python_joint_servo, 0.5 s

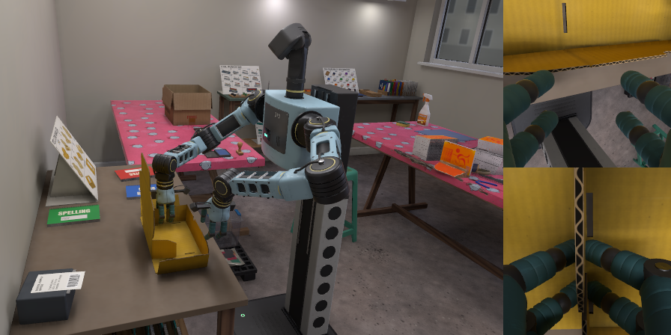R joints 47 24 -64 84 51 -91 -39, 481 -102 19, 0 0 -100, 0 100 0, 0, tips 19 -9 128, 19 4 127, -19 5 128, -19 -8 128. L joints 76 69 -100 126 -96 49 -35, 377 141 102, 8 -46 -88, -1 -89 46, 48, tips 19 32 131, 19 -32 131, -19 -32 131, -19 32 131. Torso joints 692. Base. Camera 703 1252 729, -36 -87 -34, -93 36 6
right.servo_j([0.824, 0.417, -1.108, 1.468, 0.896, -1.588, -0.684])
right.gripper.move(0.000)
right.move_thumb(0.019, -0.009, 0.128)
right.move_index(0.019, 0.004, 0.127)
right.move_middle(-0.019, 0.005, 0.128)
right.move_ring(-0.019, -0.008, 0.128)
left.servo_j([1.321, 1.201, -1.738, 2.206, -1.682, 0.855, -0.604])
left.gripper.move(0.048)
left.move_thumb(0.019, 0.032, 0.131)
left.move_index(0.019, -0.032, 0.131)
left.move_middle(-0.019, -0.032, 0.131)
left.move_ring(-0.019, 0.032, 0.131)
torso.move(0.692)
base.move(0.000, 0.000, 0.000)

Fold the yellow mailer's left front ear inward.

right.servo_j([0.823, 0.417, -1.109, 1.467, 0.896, -1.586, -0.685])
right.move_thumb(0.019, 0.011, 0.116)
right.move_index(0.019, -0.024, 0.106)
right.move_middle(-0.019, -0.024, 0.106)
right.move_ring(-0.019, 0.023, 0.106)
left.servo_j([1.290, 1.145, -1.761, 2.043, -1.459, 0.792, -0.829])
left.gripper.move(0.059)
left.move_thumb(0.019, 0.038, 0.131)
left.move_index(0.019, -0.038, 0.131)
left.move_middle(-0.019, -0.038, 0.131)
left.move_ring(-0.019, 0.038, 0.131)
